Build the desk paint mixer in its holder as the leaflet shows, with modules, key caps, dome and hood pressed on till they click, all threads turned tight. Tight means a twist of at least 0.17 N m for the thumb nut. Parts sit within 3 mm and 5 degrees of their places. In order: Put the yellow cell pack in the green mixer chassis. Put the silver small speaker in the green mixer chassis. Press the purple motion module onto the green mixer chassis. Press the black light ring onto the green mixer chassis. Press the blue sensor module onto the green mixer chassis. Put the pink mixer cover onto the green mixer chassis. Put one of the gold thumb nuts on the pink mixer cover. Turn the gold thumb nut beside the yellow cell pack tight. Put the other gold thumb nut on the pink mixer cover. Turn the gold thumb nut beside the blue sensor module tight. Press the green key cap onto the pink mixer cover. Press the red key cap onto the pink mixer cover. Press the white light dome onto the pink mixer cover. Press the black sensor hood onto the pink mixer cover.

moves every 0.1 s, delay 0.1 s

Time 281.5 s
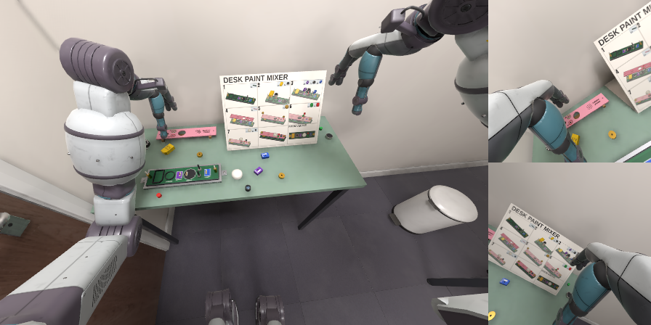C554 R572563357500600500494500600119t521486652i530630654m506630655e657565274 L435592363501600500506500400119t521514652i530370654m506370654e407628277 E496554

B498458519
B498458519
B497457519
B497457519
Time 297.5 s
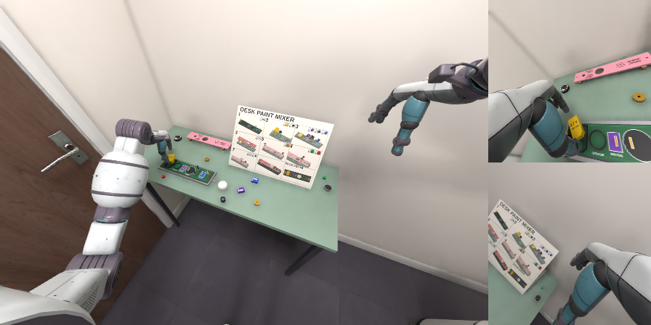C548 R599568342500600500517500599119t521486652i530630654m506630655e664562238 L407642396500600500512500401043t521485653i521399654m509445593e394638269 E509548

hold
hold
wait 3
L499504503
L498509505
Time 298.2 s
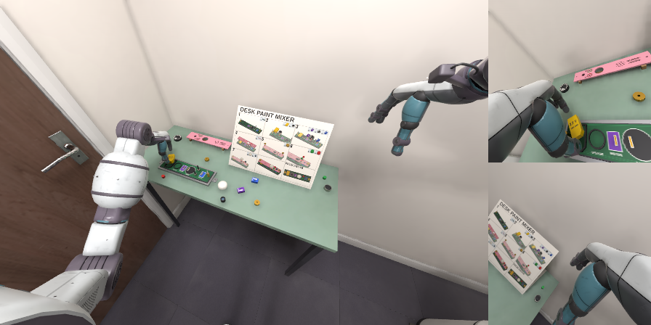C548 R599568342500600500517500599119t521486652i530630654m506630655e664562238 L407643396500600500512500401043t521485653i521399654m509445593e394638269 E509548

L498512504
L499512502
L499511501
L500509500
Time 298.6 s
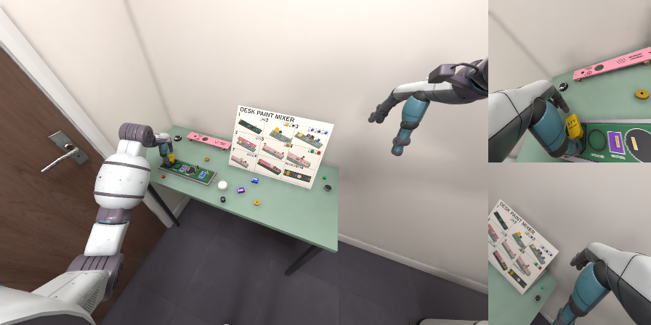C548 R599568342500600500517500599119t521486652i530630654m506630655e664562238 L406646397500600500512500401043t521485653i521399654m509445593e395638268 E509548

L500505500
hold
hold
L500501500500499500500
Lt500497500i500502500
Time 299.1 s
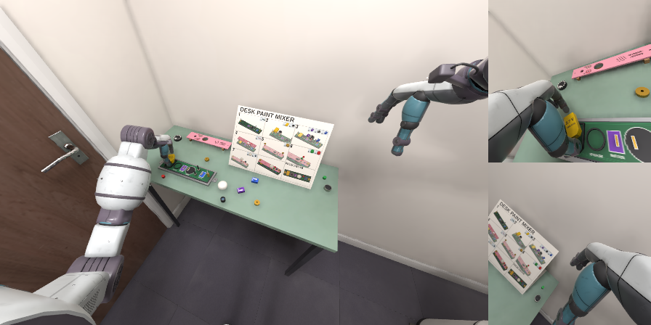C548 R599568342500600500517500599119t521486652i530630654m506630655e664562238 L406649397500600500512500401043t521485653i521399654m509445593e395639268 E509548

Lt500493500i500505500
Lt500490500i500509500
Lt500489500i500511500
Lt501500500i500501500
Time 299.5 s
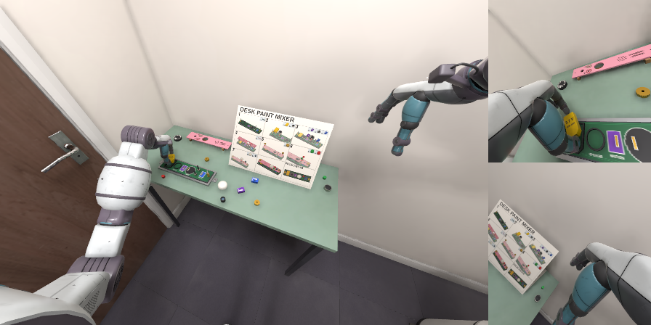C548 R599568342500600500517500599119t521486652i530630654m506630655e664562238 L406649397500600500513500401035t521480653i521403654m509445593e395639268 E509548

Lt501495499i501506499m500500498
Lt501489498i502512498m500501496
Lt501483497i502517497
L500498500m500500496
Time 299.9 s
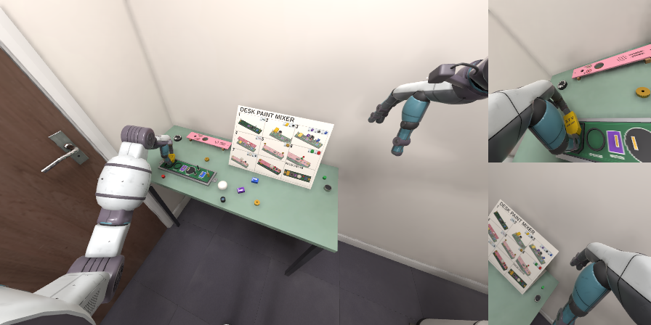C548 R599568342500600500517500599119t521486652i530630654m506630655e664562238 L406649397500600500513500401028t522476653i522408654m509446590e395639268 E509548

L500490500t501483497i502517497m500500496
L500478500500502500500m500500496
L500464498500509500500m500500496
L500458494500517500500m500500496
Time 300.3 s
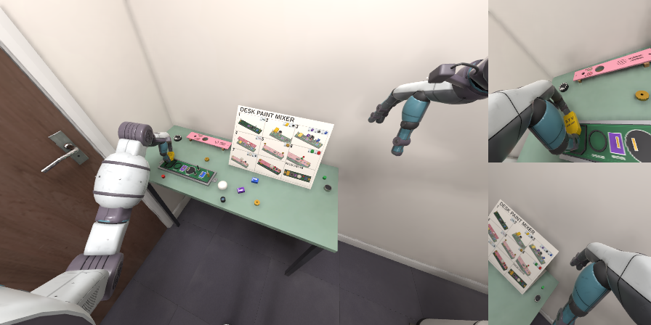C548 R599568342500600500517500599119t521486652i530630654m506630655e664562238 L406644397500600500511500401028t522475653i522409654m509446585e395638269 E509548

L500470491500526500500e476485503
L500492489500532500500m500500496e476488495
L499517490500528500500e483495488
L499530493500520499500
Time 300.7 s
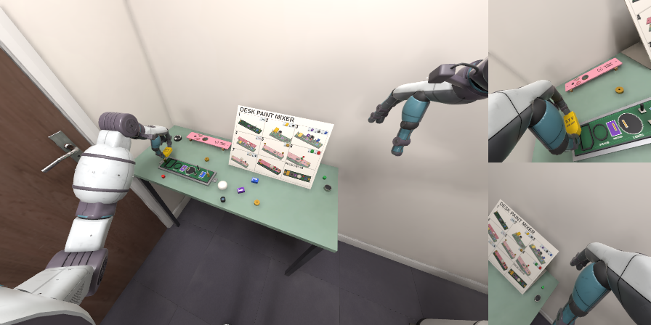C548 R599568342500600500517500599119t521486652i530630654m506630655e664562238 L406635394499600501475501403028t522476653i522409654m509446581e386633270 E509548

L500531496499510499500m500498498
L500521499500504499500
L500510500
hold
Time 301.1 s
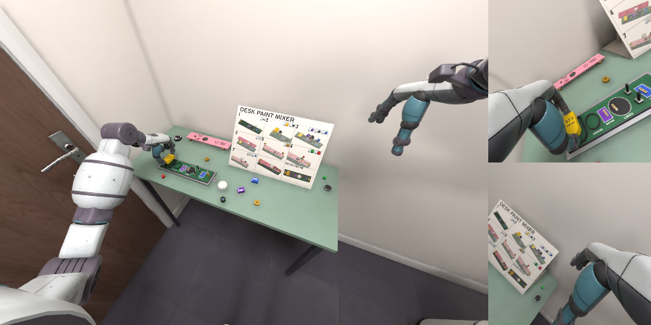C548 R599568342500600500517500599119t521486652i530630654m506630655e664562238 L406645392500600501463501407029t522476653i522409654m509444578e384633266 E509548

hold
hold
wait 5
L500501500
L500503499500500499500
